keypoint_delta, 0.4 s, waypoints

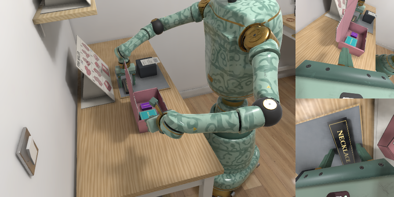R -192 791 1212, -1 100 -2, -98 -1 -21, 69. L -39 650 729, -37 52 77, 90 -1 44, 0. Base. Camera 819, -5 60 80, 100 9 0

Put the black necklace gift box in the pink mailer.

R501500500468500493529500506 L500500500 B500500500
